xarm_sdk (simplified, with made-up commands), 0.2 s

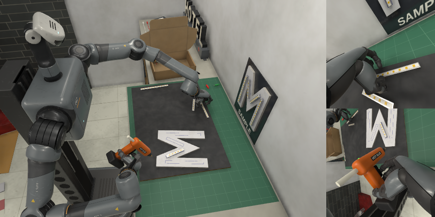R 295 -172 199, -54 83 -17, 56 20 -81, 39, tips 17 19 124, 27 85 125, 6 64 125, -14 67 121. L 730 260 24, 6 1 -100, -89 -46 -6, 12, tips 18 -26 107, 26 -66 109, 6 -44 74, -13 -41 66. Base. Camera 443 -714 1057, 3 68 -73, 100 -5 -1
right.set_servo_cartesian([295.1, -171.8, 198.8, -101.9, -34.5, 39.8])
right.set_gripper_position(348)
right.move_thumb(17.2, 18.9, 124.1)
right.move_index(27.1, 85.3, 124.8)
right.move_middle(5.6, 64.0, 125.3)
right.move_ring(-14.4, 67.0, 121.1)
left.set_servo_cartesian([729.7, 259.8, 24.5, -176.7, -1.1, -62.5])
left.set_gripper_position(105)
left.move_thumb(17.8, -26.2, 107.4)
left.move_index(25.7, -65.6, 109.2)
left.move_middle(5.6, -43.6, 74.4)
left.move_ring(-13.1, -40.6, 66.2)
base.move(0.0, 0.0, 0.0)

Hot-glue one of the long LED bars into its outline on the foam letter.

right.set_servo_cartesian([294.7, -171.8, 199.5, -101.9, -34.7, 39.8])
right.set_gripper_position(215)
right.move_thumb(17.6, 25.0, 123.5)
right.move_index(27.1, 80.2, 124.8)
right.move_middle(5.6, 58.1, 122.9)
right.move_ring(-14.6, 66.9, 121.2)
left.set_servo_cartesian([728.0, 261.9, 9.3, -176.6, -1.1, -62.5])
left.set_gripper_position(61)
left.move_thumb(16.8, -29.2, 107.4)
left.move_index(24.7, -61.3, 109.1)
left.move_middle(5.6, -43.4, 74.6)
left.move_ring(-13.2, -40.6, 66.3)
